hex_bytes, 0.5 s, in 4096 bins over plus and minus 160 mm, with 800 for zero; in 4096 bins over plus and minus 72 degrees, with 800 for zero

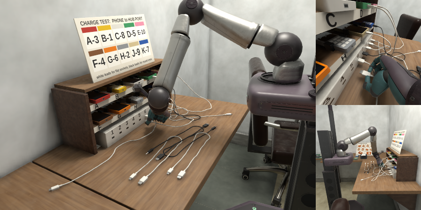R -55 452 929, -43 86 25, 50 0 87, 4, tips 18 33 107, 18 59 108, 7 45 63, -10 43 56, -22 42 51. Base. Camera 479, -2 37 93, 100 5 0

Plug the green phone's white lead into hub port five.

86B8088557FC7FD804FFF8007DA81A7F482781A800800800800800800800800800800800800
